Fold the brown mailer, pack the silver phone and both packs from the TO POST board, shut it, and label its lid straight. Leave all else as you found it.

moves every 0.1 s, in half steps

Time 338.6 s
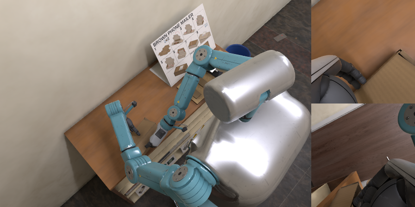C561 R473781347453588498451471418000t521544581i518547624m507544575e540709421 L452781365555572457556430455067t515494624i521412625m504412625e466736307

R517472487 Li501500500
R517470487e490470506
R516466488
R512466491498498499500i499502501 Lt500499500
R501466498
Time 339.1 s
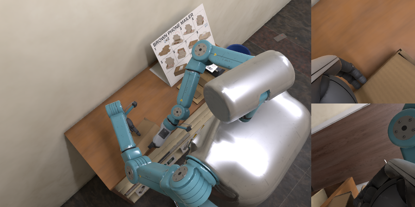C561 R477773344453588497451471418000t521544581i518546624m506544574e538702423 L452782365554572457556431454069t515496624i522412625m504412625e466736307

R492470507
R493482505
hold
hold
R497500501 Li499501500
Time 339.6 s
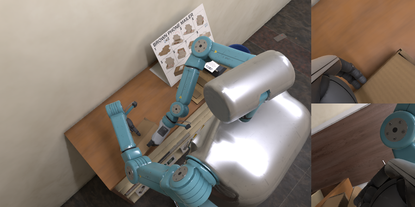C561 R476769345453588497451471418000t521544581i517548625m506544574e537698424 L452782365554572457556431454068t515495624i522412625m504412625e466736307

R493504505 Lt500498499
R489510507
R488512509 Lt500499500
R488514509
R491518508
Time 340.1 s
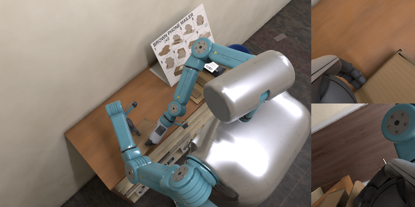C561 R473772347453588497451471418000t521544581i517548625m506544574e537699423 L452782365554572457556431454067t515494624i521412625m504412625e466736307

R493524505
R492526507
R492526507
R490524510
R487524511 Li501500501
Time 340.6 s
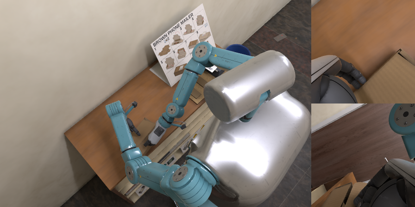C561 R471778348453588497451471418000t521544581i517548625m506544574e539705422 L452782365554572457556431454067t515494624i521412625m504412625e466736307

R485520514
R483516513i500499500
R487510511
Li500502500
Lm500501501
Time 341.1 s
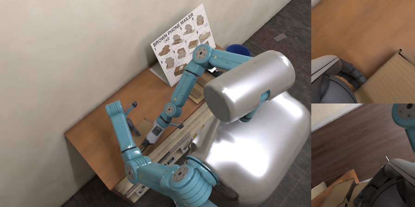C561 R469781350453588496452471418000t521544581i517547624m506544574e539707421 L452782365554573457556431454068t515494624i522411626m504411626e466736307

L501502498498500499500
hold
Li499502499
R498502503 L501502498502498504500
R498506503i500501500 L503502495507496511500
R499510502 L504504493512496516500i500502500m500501499
R502514501 L506506494511498513500
